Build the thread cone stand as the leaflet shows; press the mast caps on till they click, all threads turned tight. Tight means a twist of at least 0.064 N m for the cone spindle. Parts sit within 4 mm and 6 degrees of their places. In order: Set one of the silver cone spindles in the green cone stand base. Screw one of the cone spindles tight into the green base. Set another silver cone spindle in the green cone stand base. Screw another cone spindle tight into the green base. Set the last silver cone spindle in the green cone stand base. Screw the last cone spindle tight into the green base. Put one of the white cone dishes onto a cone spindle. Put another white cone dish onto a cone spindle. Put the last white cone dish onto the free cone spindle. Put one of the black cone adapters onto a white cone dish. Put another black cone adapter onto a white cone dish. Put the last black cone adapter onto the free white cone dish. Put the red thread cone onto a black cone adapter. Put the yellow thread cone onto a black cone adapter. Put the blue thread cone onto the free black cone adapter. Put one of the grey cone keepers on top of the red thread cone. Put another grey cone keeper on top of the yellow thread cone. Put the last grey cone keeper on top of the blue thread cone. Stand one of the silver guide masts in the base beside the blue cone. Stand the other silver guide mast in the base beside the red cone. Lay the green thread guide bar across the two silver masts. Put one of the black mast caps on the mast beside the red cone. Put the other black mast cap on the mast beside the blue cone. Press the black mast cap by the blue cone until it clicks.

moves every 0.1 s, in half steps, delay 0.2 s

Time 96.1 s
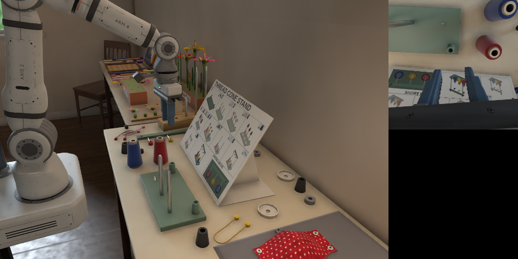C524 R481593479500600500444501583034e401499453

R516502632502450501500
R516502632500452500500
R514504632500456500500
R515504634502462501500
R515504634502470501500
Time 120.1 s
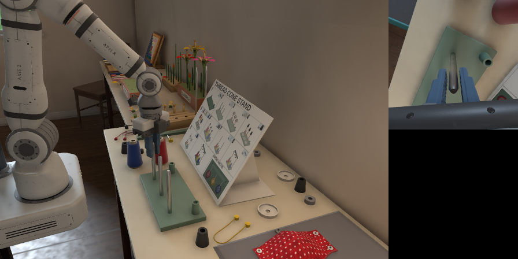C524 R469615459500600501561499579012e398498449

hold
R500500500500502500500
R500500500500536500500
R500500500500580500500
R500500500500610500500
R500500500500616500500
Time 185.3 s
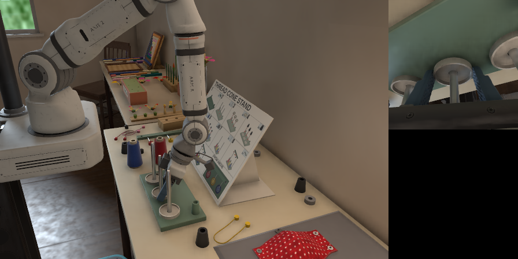C524 R477638439457590500499500400057e486494442

hold
hold
hold
hold
hold
R500486500
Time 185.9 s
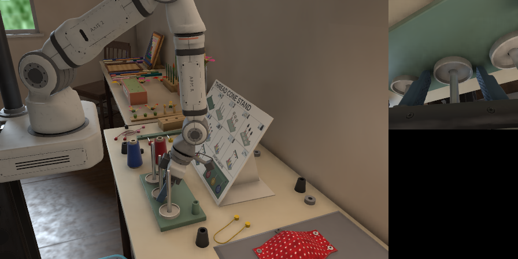C524 R477638439457590500499500400068e486494442

R504470499
R521454500500496500500
R545446497500492500482
R576448489500488500500
R598454479499484502500
R606460460499482502500
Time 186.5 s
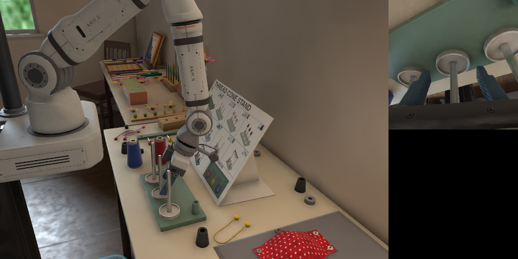C524 R483628438457590499503500400067e481486443

R601468440500480500500
R581476416500478500500
R559484399500478500500
R532496386500480500500
R510504382500482500500
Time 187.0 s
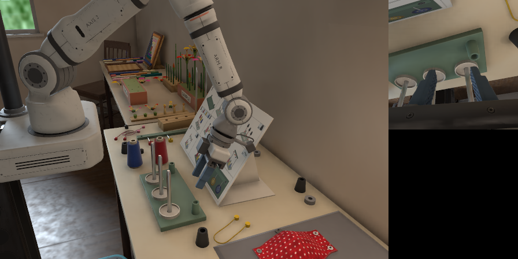C524 R507619424457590491520500402050e482490437

R492514393500484500500
R482520413498488499500
R483524445498492499500
R490522472
R495514490
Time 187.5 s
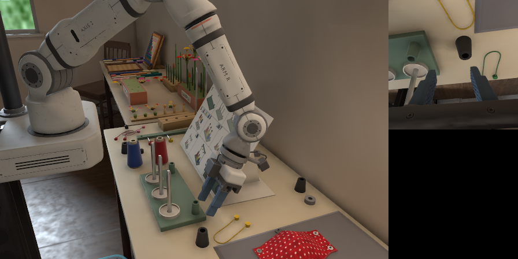C524 R507622397458590486533500406050e481494425

hold
hold
hold
R500514500
R501528498
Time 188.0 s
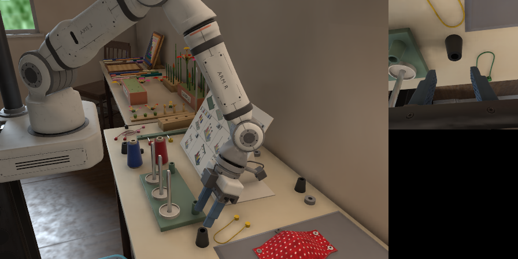C524 R506624396458590485534500406050e482495424

R501548498
R502558499
R501554498
R501540498
R500520500
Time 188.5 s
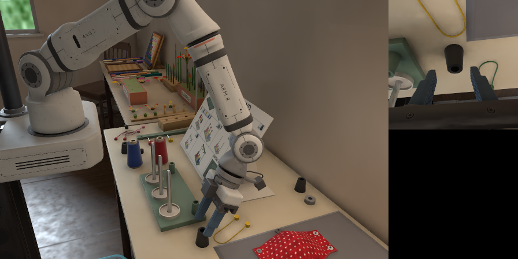C524 R506634395458590485533500406050e486503422

R500508500
hold
R500500500501500498470
hold
hold
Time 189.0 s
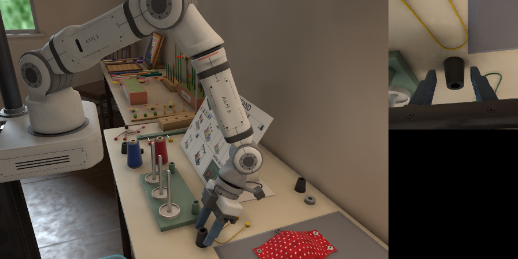C524 R507638395458590485534500406050e487505421

hold
hold
hold
hold
hold
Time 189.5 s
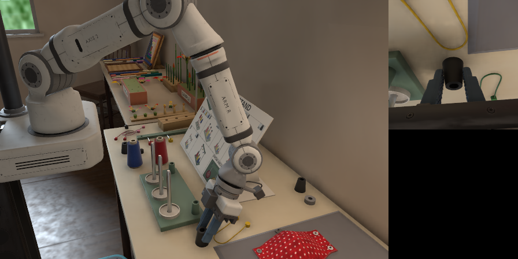C524 R507638395459590485534500406027e487505421

R498486499
R498468499
R497440503
R493418510
R484402520
R472396531
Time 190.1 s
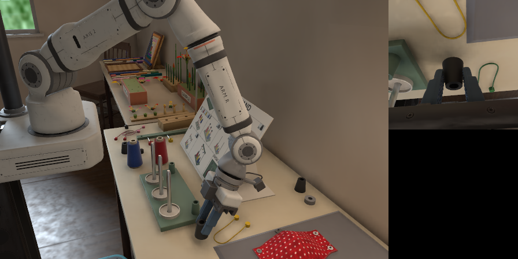C524 R506628396459590485534500406027e483497423

R460398544
R453406553
R446416561
R443428565
R444448563
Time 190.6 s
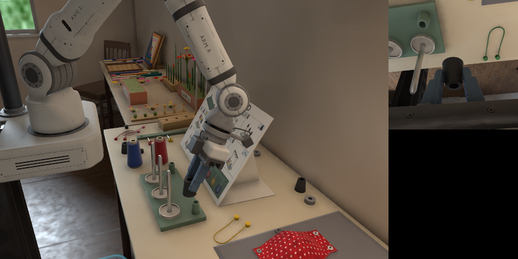C524 R494601409460590485534499406027e468475433

R450468556
R466492538
R481506522
R493510508
hold
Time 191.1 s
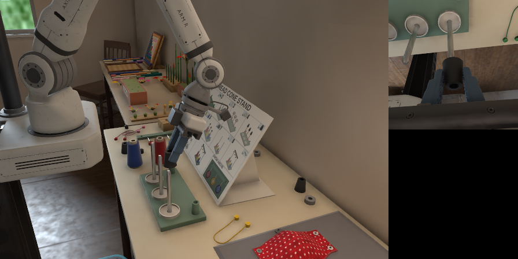C524 R485596419459590485534500406027e459467440

hold
hold
R499508496
R498516493
R497524495498500499500
R499528498
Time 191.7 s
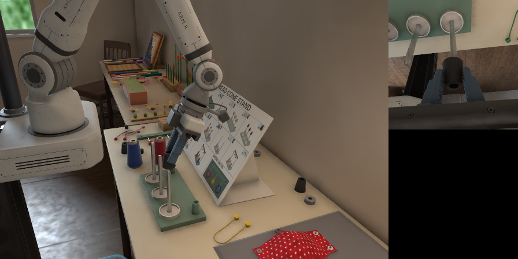C524 R485598419459590485534500406027e460468440

R500538500
R500548500
R500560500
R500568500
R500574500
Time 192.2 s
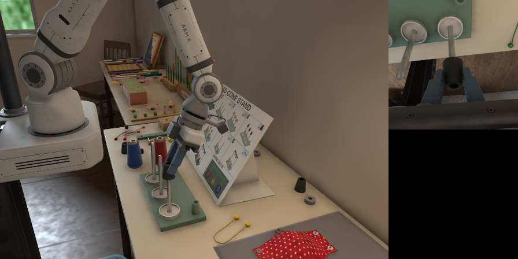C524 R485608419459590485534499406027e468474438

R500574500
R500572500
R500568500
R500554500
R498538501
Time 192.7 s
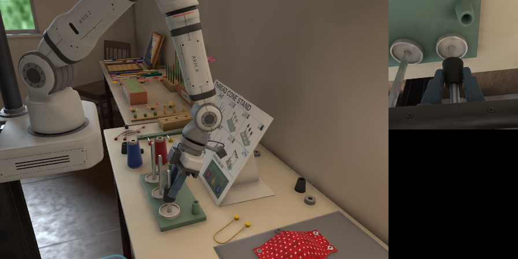C524 R485626419459590484534499406027e480488435

R498518499
R500506500
hold
hold
R500498500500500500512
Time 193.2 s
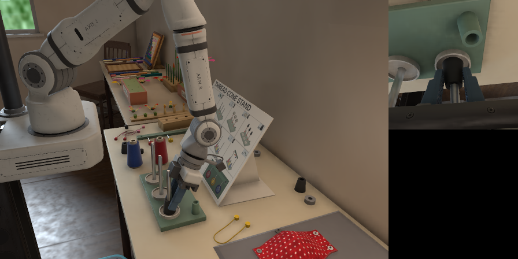C524 R485633419459590484534499406027e483492435

hold
hold
hold
hold
hold
hold
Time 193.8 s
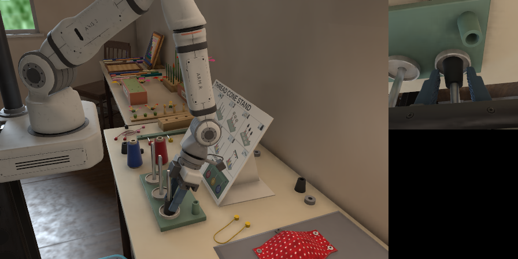C524 R485633419459590484534499406039e483491435

hold
R500484500
R500464500
R504442499500512500500
R511430497500524500511
R529430492500538500500
R545438488500550500500
R568450489502566501500
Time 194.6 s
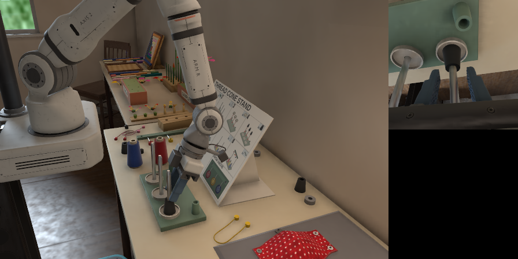C524 R486621419458590489523499403043e475482434

R586458490502578501500
R598470493500588500500
R601478497500592500500
R603488503500592500500
R606494508500592500500
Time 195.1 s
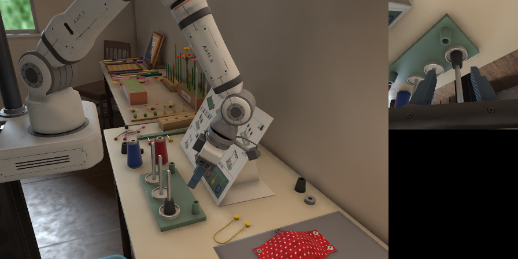C524 R506610416460590517460499408050e475485426

R606500515500592500500
R609502518501592498500
R612504525501590498500
R616508530501586498500
R620514540501576498500
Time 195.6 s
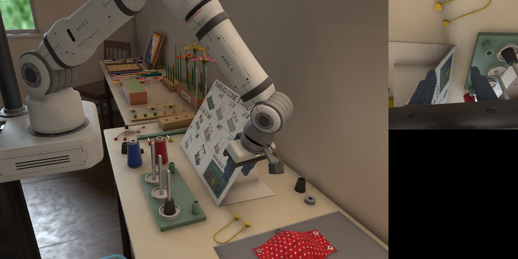C524 R533608419485590541406499466050e480493422

R621518548501564498500
R620522559500540500500
R615524569
R608532578499502498500
R598536583
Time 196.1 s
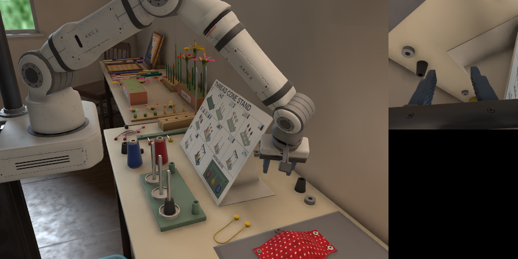C524 R564612431507590544402499518050e490506429

R582540583
R566542574
R541540552
R521534529
R507518511
